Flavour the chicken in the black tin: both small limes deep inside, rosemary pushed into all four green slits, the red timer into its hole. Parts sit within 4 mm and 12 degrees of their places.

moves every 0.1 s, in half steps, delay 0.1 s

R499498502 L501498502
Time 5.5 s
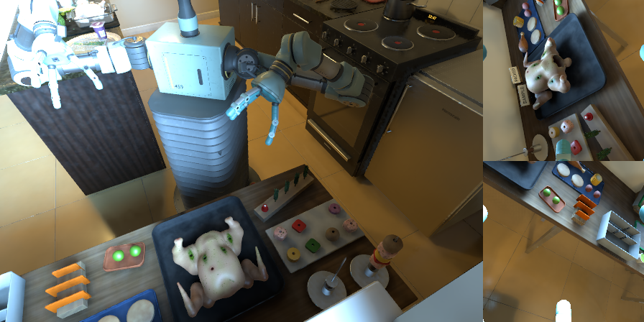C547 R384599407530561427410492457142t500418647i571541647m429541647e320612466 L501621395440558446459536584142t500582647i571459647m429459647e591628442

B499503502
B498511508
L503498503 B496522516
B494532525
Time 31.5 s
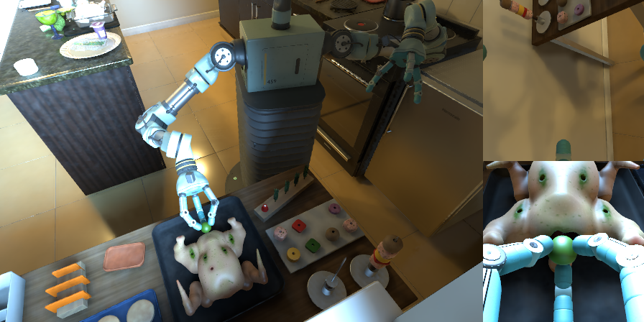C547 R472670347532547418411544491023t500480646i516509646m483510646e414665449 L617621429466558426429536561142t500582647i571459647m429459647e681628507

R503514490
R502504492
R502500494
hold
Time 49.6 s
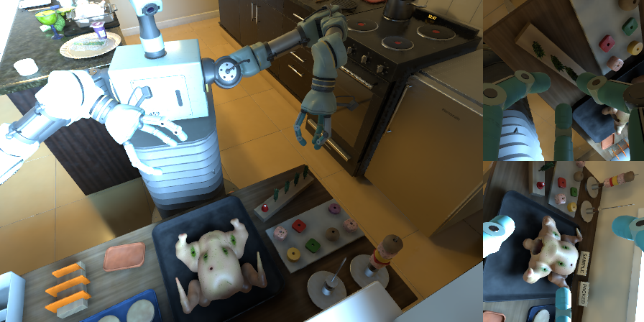C547 R456616367577562483516455412100t500442647i550529647m450529647e353614359 L550642396490593464547473416030t500523647i520489647m480489647e571593485

L506566508509468513500
L501560504
L500548500
L498530499
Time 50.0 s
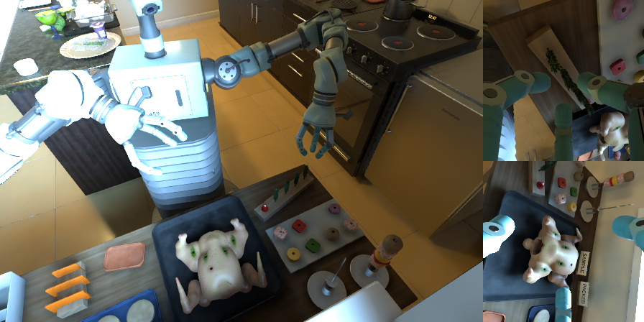C547 R456616367577562483516455412100t500442647i550529647m450529647e353614359 L552653397489594467566483427030t500523647i520489647m480489647e572596485

hold
hold
hold
hold
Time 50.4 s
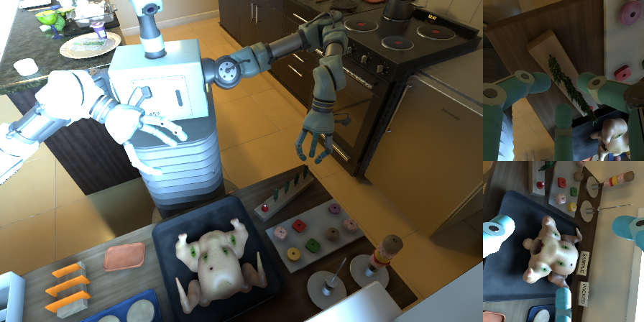C547 R456616367577562483516455412100t500442647i550529647m450529647e353614359 L552657397489594468567483427030t500523647i520489647m480489647e572597485

hold
hold
L497494503
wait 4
L494512500500498500500t500497499i497502499m503502499
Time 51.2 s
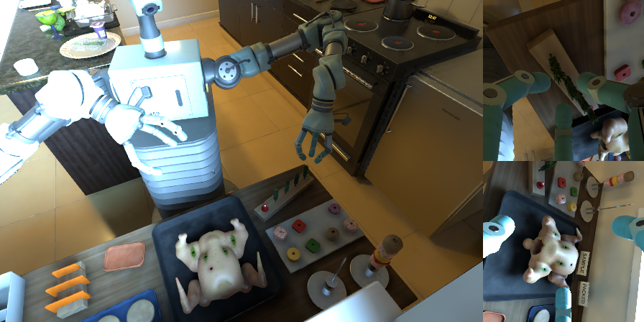C547 R456616367577562483516455412100t500442647i550529647m450529647e353614359 L552657397489594468566483427030t500523647i520489647m480489647e572597485

L490530499t500493498i493504497m507504497
L487546496t500497499i498501499m502501499
L487548494t500501501i501499501m499499501
L490544493t500503501
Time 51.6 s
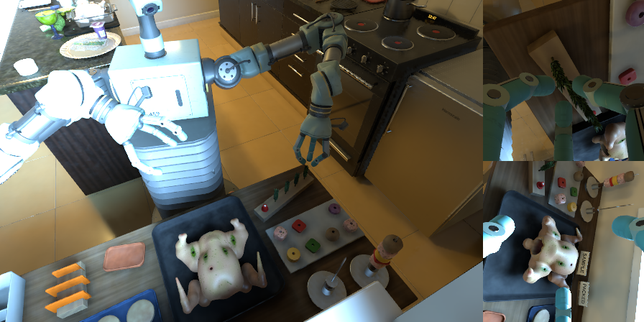C547 R456616367577562483516455412100t500442647i550529647m450529647e353614359 L551662396489594468567483428021t500519646i516491645m484491645e573598484

L492536493
L493524496
L496510499
hold
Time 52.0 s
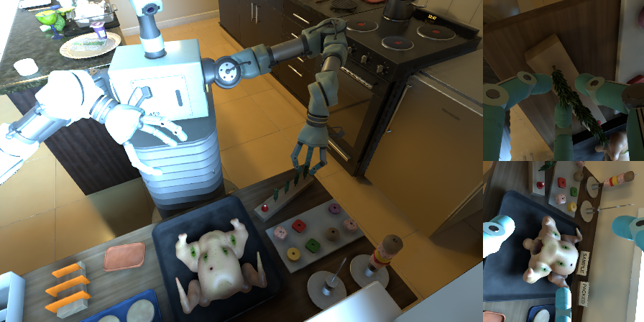C547 R457616367577562483516455412100t500442647i550529647m450529647e353614359 L550669395489594468567483428026t500521647i518489647m482490647e574601481

hold
hold
Lt500495500i496503500m504503500
hold
Lt500495500i496503500m504503500
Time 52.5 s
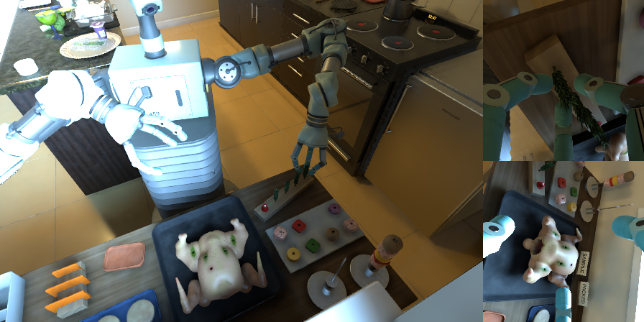C547 R456616367577562483516455412100t500442647i550529647m450529647e353614359 L550669395489594468567483428021t500519647i516491647m484491647e574602481

Lt500495500i495503500m505502500
Lt500495500m505502500
Lt500495500i495503500m505502500
Lt500498499i496502498m503502498
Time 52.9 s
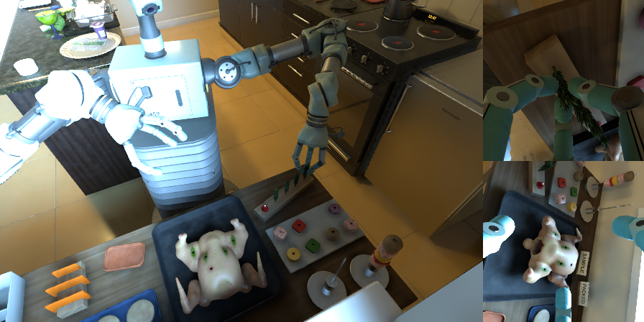C547 R456616367577562483516455412100t500442647i550529647m450529647e353614359 L550669395489594468567483428012t500514647i512493647m488493647e574602481

Lt500495497i492504495m507505495
Lt500492495i489506493m511507493
hold
L498482501
L498458501
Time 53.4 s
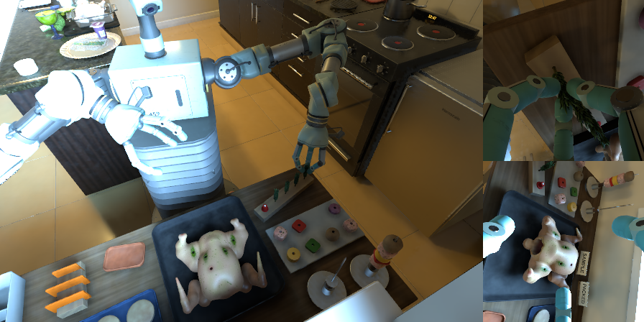C547 R457616367577562483516455412100t500442647i550529647m450529647e353614359 L550669395489594468567483428009t500512646i511494646m489494646e574602481

L503444482501502498500
L515452450501506498500
L523466423501510498500
L520480418501510498500e526670385
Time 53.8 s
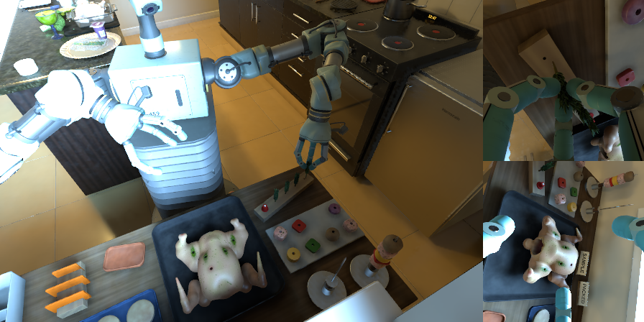C547 R456616368577562483516455412100t500442647i550529647m450529647e353614359 L551661392489594468566483427008t500512646i511494646m489494646e575603478

L514486425500508500500e508678375
L504486430500508500500e493642377
L494482429501510498500e484588378
L478476414501512496500
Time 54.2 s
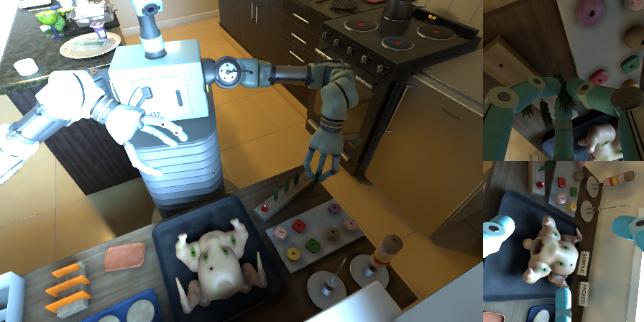C547 R457617367577562483516455412100t500442647i550529647m450529647e353614359 L555659378487594469562483423008t500512646i511494646m489494646e578630459

L459470400501512496500
L433466396501512496500
L412464405501512498500
L396464417499512498500e458472383
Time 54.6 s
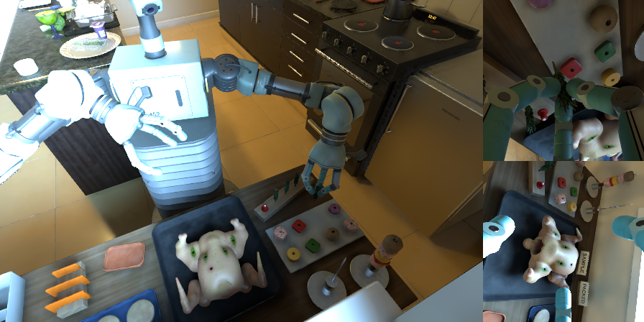C547 R456616367577562483516455412100t500442647i550529647m450529647e353614359 L549655362486595471556483419008t500512646i511494646m489494646e574635437

L388464427499510498500e455466393
L384464434499512498500e453456400
L381466437501514498500
L378466440501518498500
